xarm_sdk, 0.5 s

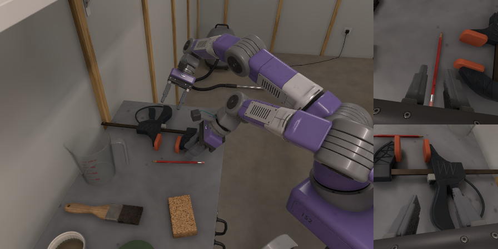R 205 -702 77, 70 29 -66, 63 -68 37, 56. L 286 -467 64, 51 -39 -77, -61 -79 0, 30. Camera 631 32 685, -43 -63 -65, -82 57 -2
right.set_servo_cartesian([204.8, -701.9, 76.9, 150.3, -40.9, 63.6])
right.set_gripper_position(506)
left.set_servo_cartesian([285.7, -467.5, 63.8, 179.9, -40.1, -37.4])
left.set_gripper_position(268)

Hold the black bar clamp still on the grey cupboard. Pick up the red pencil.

right.set_servo_cartesian([225.8, -706.5, 41.9, 150.3, -40.9, 64.0])
left.set_servo_cartesian([273.9, -462.3, 24.9, 179.9, -40.1, -37.4])
